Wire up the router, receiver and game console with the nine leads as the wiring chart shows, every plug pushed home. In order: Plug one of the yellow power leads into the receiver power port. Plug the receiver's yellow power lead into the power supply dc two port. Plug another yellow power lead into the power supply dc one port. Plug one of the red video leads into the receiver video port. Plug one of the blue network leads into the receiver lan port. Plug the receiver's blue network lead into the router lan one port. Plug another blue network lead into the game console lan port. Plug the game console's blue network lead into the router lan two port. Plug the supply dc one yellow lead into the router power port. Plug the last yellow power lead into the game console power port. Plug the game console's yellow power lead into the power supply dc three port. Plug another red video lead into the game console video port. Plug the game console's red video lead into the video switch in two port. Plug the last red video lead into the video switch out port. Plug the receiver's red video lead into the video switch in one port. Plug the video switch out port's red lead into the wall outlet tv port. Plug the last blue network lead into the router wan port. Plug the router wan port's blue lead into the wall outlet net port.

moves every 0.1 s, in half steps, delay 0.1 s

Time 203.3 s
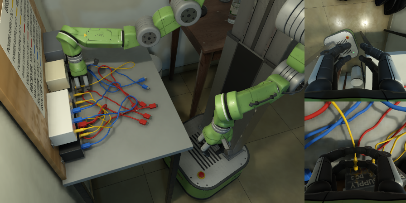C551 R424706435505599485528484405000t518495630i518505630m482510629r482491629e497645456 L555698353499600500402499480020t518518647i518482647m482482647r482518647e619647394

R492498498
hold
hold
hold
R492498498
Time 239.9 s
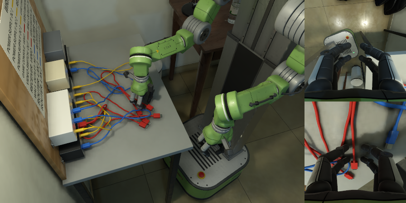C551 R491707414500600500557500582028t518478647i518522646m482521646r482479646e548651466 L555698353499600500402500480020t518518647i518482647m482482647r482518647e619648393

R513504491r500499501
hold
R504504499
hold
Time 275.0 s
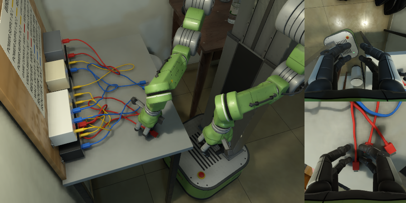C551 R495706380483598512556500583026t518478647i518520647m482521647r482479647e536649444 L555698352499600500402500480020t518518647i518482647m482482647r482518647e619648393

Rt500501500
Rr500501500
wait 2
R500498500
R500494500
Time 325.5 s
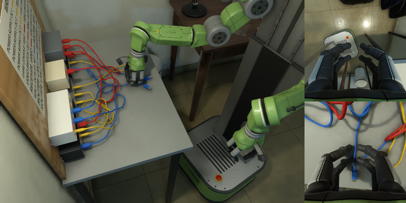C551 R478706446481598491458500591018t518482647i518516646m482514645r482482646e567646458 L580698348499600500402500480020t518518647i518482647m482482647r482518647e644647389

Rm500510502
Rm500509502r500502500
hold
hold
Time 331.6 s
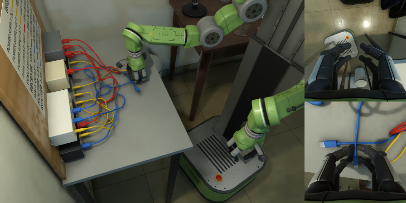C551 R483707450500600500448500585003t518492647i518511647m482515647r482486647e560646457 L580698348499600500402499480020t518518647i518482647m482482647r482518647e644646389

R501506502t500507499i500493499m500500499r500500499
Rt500504499i500492499
Rt500520489i500473485m500474488r500525488
Rt500535475i500454464m500455469r500545469
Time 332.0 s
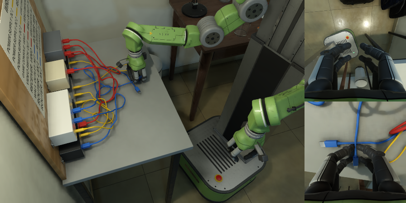C551 R483707450499600499448500585002t518492649i518510648m482515646r482486646e560646457 L580698348499600500402499480020t518518647i518482647m482482647r482518647e644646389

Rt500545461i500445442m500446450r500554450
Ri500445443
R503502501
R502494499t500543463i500446444m500446451r500551452
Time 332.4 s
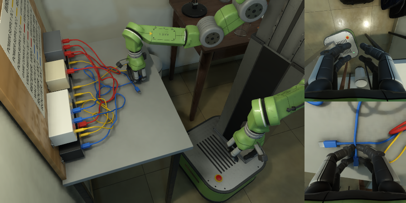C551 R483707450499600500448500585000t518494647i518509647m482513645r482490645e560647457 L580698348499600500402500480020t518518647i518482647m482482647r482518647e644646389

R502476499
R502454499
R503448501
R501456502
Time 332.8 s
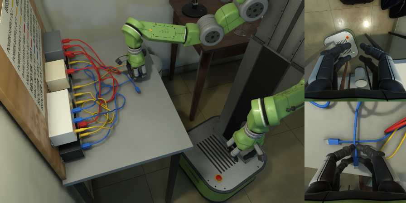C551 R483701450500600500448500585000t518494647i518509647m482513645r482490645e560645457 L579698348500600500402500480020t518518647i518482647m482482647r482518647e644646389

R500472500
R500488500
hold
hold
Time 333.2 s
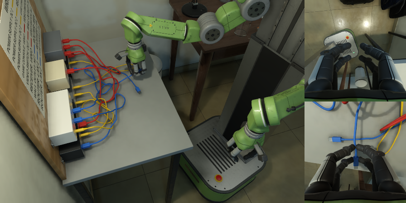C551 R483696450500600500448500585000t518494647i518509647m482513645r482490645e559642457 L579698348500600500402500480020t518518647i518482647m482482647r482518647e644646389

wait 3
R501500497
hold
hold
R501498502
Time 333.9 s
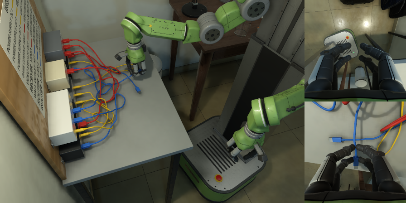C551 R483696450500600500448500585000t518494647i518509647m482513645r482490645e559642457 L579698348500600500402500480020t518518647i518482647m482482647r482518647e644646389

R500496500500502500500
R496484493500510500500
R488466486500524500500i500446445
R476450475500550500500
R467442462500572500500
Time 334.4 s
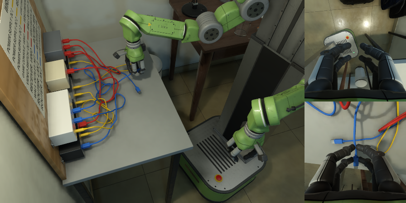C551 R482692448500600500455500589000t518494647i518509647m482513645r482490645e557641457 L579698348499600500402500480020t518518647i518482647m482482647r482518647e644646389

R463448452500588500500
R464458449501596502500
R468466449501602502500
R473468448499604503500e461488481
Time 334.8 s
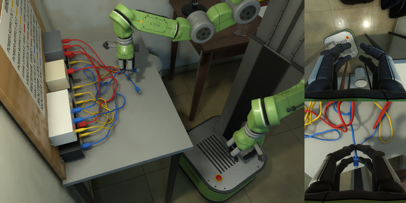C551 R474682439500600501516500599000t518494647i518509647m482513645r482490645e547639453 L579698348499600500402500480020t518518647i518482647m482482647r482518647e644646389

R476470449499602503500e464478478 Le500506500
R476470449498602501500e463472477
R473468448500604500500e461470473
R470464451501604502500
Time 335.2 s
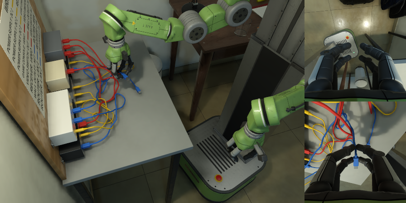C551 R468675427500600501581500559000t518494647i518509647m482513645r482490645e539635449 L579698348499600500402499480020t518518647i518482647m482482647r482518647e644647389

R468466449501602502500
R468468449501602502500
R468472449500604500500
R468478449500604500500
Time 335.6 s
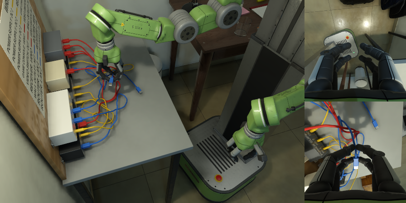C551 R461668416501600503599500486000t518494647i518509647m482513645r482490645e528630442 L579698348500600500402500480020t518518647i518482647m482482647r482518647e644647389

R467486447501602502500
R466494446501600502500
R463508445498586501500
R460522447498568501500
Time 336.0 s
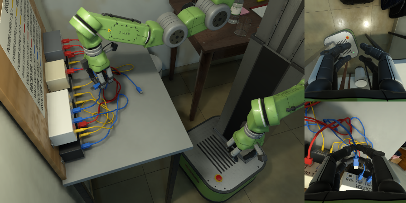C551 R453666405503600503561500421000t518494647i518509647m482513645r482490645e517629434 L579698348500600500402500480020t518518647i518482647m482482647r482518647e644646389

R460530457498542501500
R459532467499518503500
R471524481499506503500
R482514491
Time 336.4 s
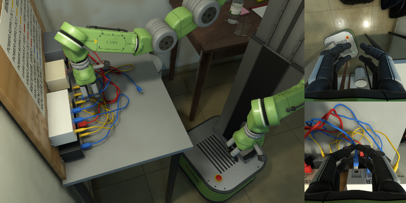C551 R444672395504600502531501405000t518494647i518509647m482513645r482490645e508630427 L579698348500600500402500480020t518518647i518482647m482482647r482518647e644646389

R492506498
hold
hold
hold
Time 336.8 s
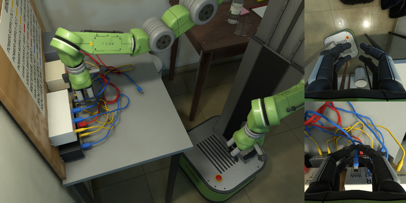C551 R441674393503600501530500405000t518494647i518509647m482513645r482490645e506628426 L579698348500600500402500480020t518518647i518482647m482482647r482518647e644646389

R500498500
R496498501497498499500
R493498500
R490498499497498499500
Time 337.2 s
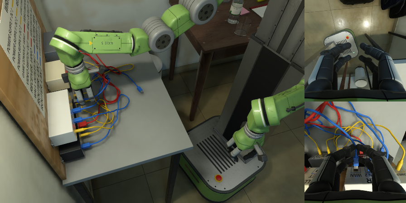C551 R440674393503600500531499405000t518494647i518509647m482513645r482490645e506628427 L579698348500600500402500480020t518518647i518482647m482482647r482518647e644646389

R489496498
R489498498
R492498498
R494496499
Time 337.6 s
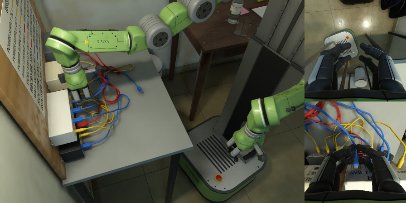C551 R437674393504600500531498405000t518494647i518509647m482513645r482490645e504625426 L579698348500600500402500480020t518518647i518482647m482482647r482518647e644646389

hold
hold
hold
hold
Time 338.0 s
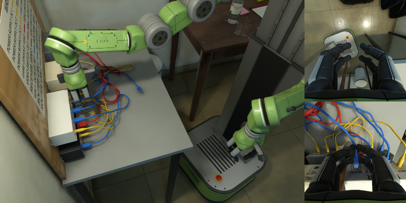C551 R437674393504600499531498405000t518494647i518509647m482513645r482490645e503624426 L579698348500600500402500480020t518518647i518482647m482482647r482518647e644646389

R497498499
R492498498
R486496497
R482496495
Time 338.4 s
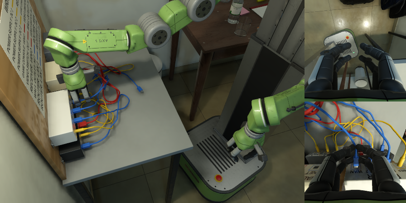C551 R436674392504600499531498405000t518494647i518509647m482513645r482490645e502622426 L580698348499600500402499480020t518518647i518482647m482482647r482518647e644646389

R479496494
R482498495
R489498498
R494498499
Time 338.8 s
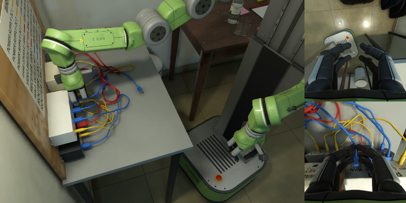C551 R435674392504600499531498405000t518494647i518509647m482513645r482490645e500620425 L580698348499600500402499480020t518518647i518482647m482482647r482518647e644647389

R498498501
R501498502
hold
hold
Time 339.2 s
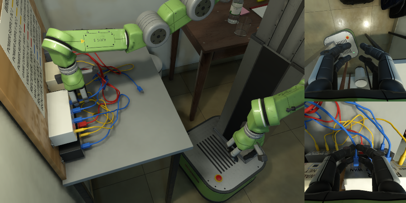C551 R435674392504600499531498405000t518494647i518509647m482513645r482490645e502622426 L579698348500600500402500480020t518518647i518482647m482482647r482518647e644647389

hold
R500498500500500500500t500539469i500449452m500449458r500548458
Rt500521485i500468477m500467480r500530481
Rt500495498i500499496m500496498r500502498
Rt500486500i500512500m500507501r500490502
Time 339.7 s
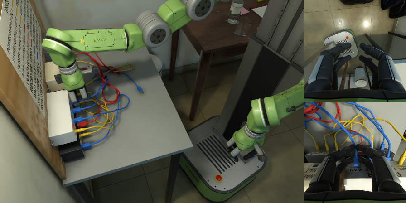C551 R435674392504600499531498405000t518492646i518508646m482513646r482489645e501622426 L579698348499600500402500480020t518518647i518482647m482482647r482518647e644646389

Rt501486501i500515501m500509501r500489501
Rt501488501m500509501r500490501
Rt500497500i500505500m500504500r500496500
Rm500501500
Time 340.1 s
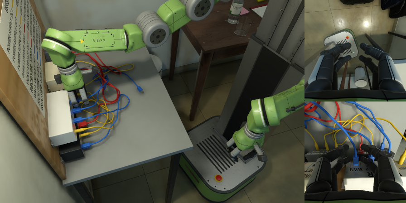C551 R435674392504600499531498405029t519477647i518522647m482521646r482478646e501622426 L579698348500600500402500480020t518518647i518482647m482482647r482518647e644646389

R506494501t500502500i500499500r500501500
R508486502
R518474505r500501500
R534464511500498500500
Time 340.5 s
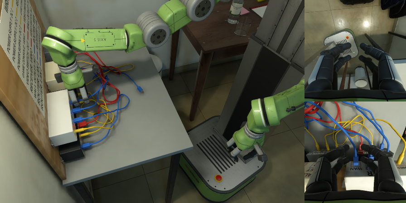C551 R436672392504600499531498405026t519479646i518521646m482521646r482478646e502622426 L579698348500600500402500480020t518518647i518482647m482482647r482518647e644646389

R546466522500490500500
R553476532500476500500
R556484537502466499500
R559492549502446499500
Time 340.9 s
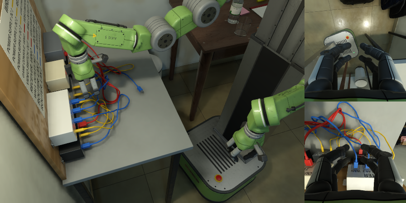C551 R447666398503600500546498411026t519479646i518521647m482521646r482479646e511629430 L579698348500600500402500480020t518518647i518482647m482482647r482518647e644646389

R565500565500422500500
R570512576500408500500
R570526581500402500500
R570542583500398500500
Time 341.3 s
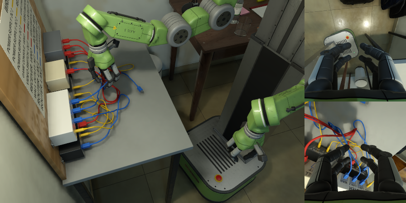C551 R459667411501600500585499447026t519479646i518521647m482521646r482479646e523631438 L579698348500600500402500480020t518518647i518482647m482482647r482518647e644646389

R570556581500398500500
R569564579500400500500
R568566577500404500500
R561570570500422500500
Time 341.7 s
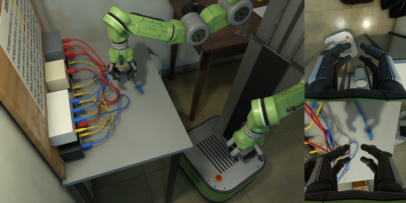C551 R475681431500600500596500528026t519479646i518521647m482521646r482479646e546640451 L579698348500600500402500480020t518518647i518482647m482482647r482518647e644647389

R551580559502444499500
R538574542502468499500
R520554523500488500500
R509532511
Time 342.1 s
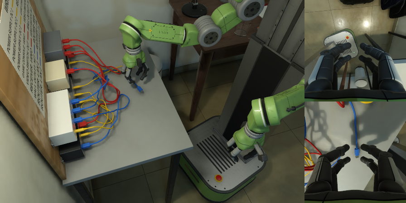C551 R483695440500600500585500553026t519479646i518521647m482521646r482479646e556645455 L580698348499600500402500480020t518518647i518482647m482482647r482518647e644647389

hold
hold
R502500499
R503508501497500507500
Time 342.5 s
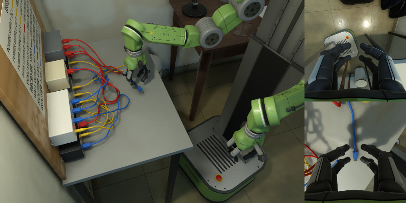C551 R484698440500600500585500553026t519479646i518521647m482521646r482479646e558647456 L579698348500600500402500480020t518518647i518482647m482482647r482518647e644647389

R504514499493500512500
R504524499491500516500
R504530499489500517500
R504530499493500512500
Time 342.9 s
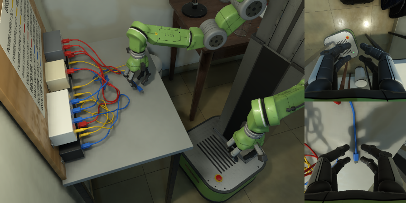C551 R484702440491599495584510553026t519479646i518521647m482521646r482479646e563650457 L579698348500600500402500480020t518518647i518482647m482482647r482518647e644647389

R504524499496500505500
R502518499
R500512500
hold
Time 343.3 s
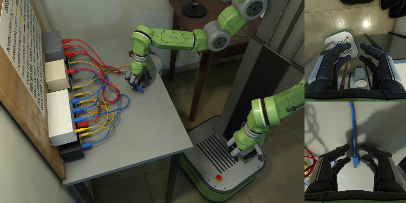C551 R484707440488599492584515553026t519479646i518521646m482521646r482479646e568652458 L580698348499600500402500480020t518518647i518482647m482482647r482518647e644647389

hold
Rm500500501
hold
Rt500502500i500499501m500499501r500502500
Rt500505500i500496500m500496500r500504500
Rr500504500
Rt500505500i500496500m500496500r500504500
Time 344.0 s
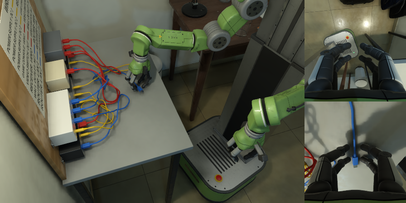C551 R485707440488599492584514553020t519482646i518518646m482519646r482481646e567652458 L580698348499600500402499480020t518518647i518482647m482482647r482518647e644647389

R500504500t500505500i500496500m500496500r500504500
Rt500505500i500497501r500504500
Rt500505500i500497501m500497501r500505500
Rt500505500i500497501m500501501r500499500
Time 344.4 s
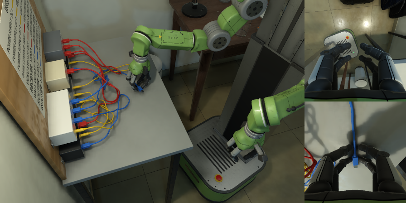C551 R485707440488599492584515553010t519489646i518514646m482515646r482485647e568652458 L580698348499600500402499480020t518518647i518482647m482482647r482518647e644647389

Rt500505500i500496500r500499499
Rt500505500i500495500r500499499
Rt500505500i500495500
Rt500506500i500495500
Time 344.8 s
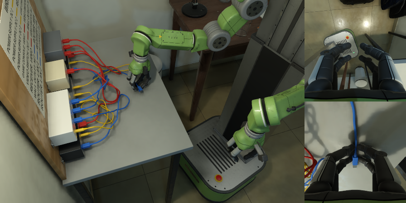C551 R484707440488599492584515553003t519493647i518512647m482515646r482484646e568652458 L580698348499600500402499480020t518518647i518482647m482482647r482518647e644647389

Rt500502499i500496499r500499500
Rt500519489i500474486m500475488r500524489
Rt500534476i500454465m500455469r500544471
Rt500543463i500445445m500447451r500552453
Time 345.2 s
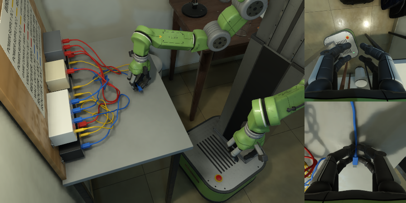C551 R485707440488599492584515553000t519495647i518511647m482513646r482487645e568652458 L580698348499600500402499480020t518518647i518482647m482482647r482518647e644647389

R500502500
R500494500502500499500i500446446r500550455
R500482500502500496500t499538466i500449449
R499462498505500489500
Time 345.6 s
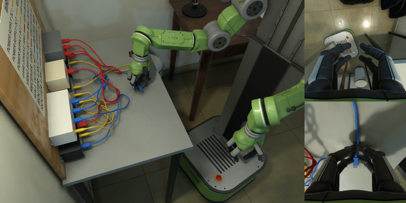C551 R484707440488599493584514553000t519498645i518507645m482513645r482489644e567652458 L579698348499600500402500480020t518518647i518482647m482482647r482518647e644647389

R499448498509500484500
R499450498510500486500
R499464498507500488500
R500480500504500492500
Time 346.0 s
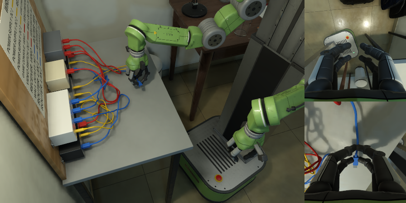C551 R484697440498600499584503553000t519498645i518508645m482513645r482489644e559647456 L579698348500600500402500480020t518518647i518482647m482482647r482518647e644647389

hold
hold
hold
R496482498500508500500
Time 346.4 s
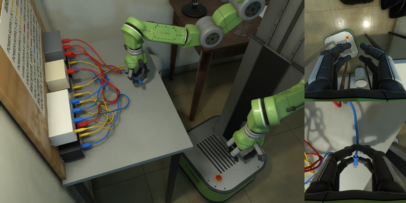C551 R484695440500600500585500553000t519498645i518508645m482513645r482489644e558646456 L579698348500600500402500480020t518518647i518482647m482482647r482518647e644647389

R484464494500518500500
R465444487500540500500
R447432482501564497500
R428426475499582496500
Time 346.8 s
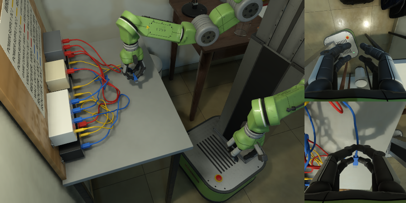C551 R477684437501600500596499526000t519498645i518508645m482513645r482489644e549641454 L580698348499600500402499480020t518518647i518482647m482482647r482518647e644647389

R417432473498594497500
R415436473499600498500
R416440472499600498500
R416448472497600499500
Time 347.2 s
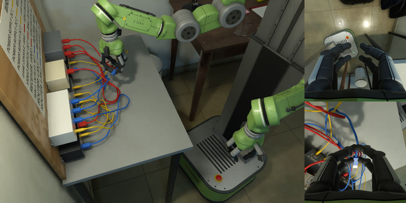C551 R461672432503600498593497464000t519498645i518508645m482513645r482489644e533635450 L579698348500600500402500480020t518518647i518482647m482482647r482518647e644647389

R416464472498598501500
R420490474498584501500
R426514475498564501500
R436530480497538502500
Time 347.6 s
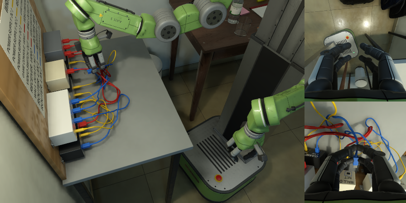C551 R443667426502600496550495414000t519498645i518508645m482513645r482489644e514631445 L579698348499600500402500480020t518518647i518482647m482482647r482518647e644646389

R448534484498518504500
R465526490
R481512493
R493504497
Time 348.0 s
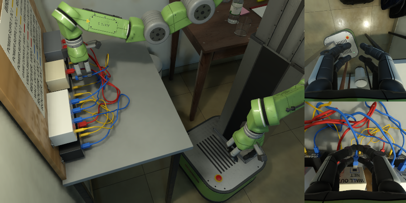C551 R432674423501600495538494408000t519498645i518508645m482513645r482489644e504631443 L579698348500600500402500480020t518518647i518482647m482482647r482518647e644646389

hold
hold
hold
R499498498
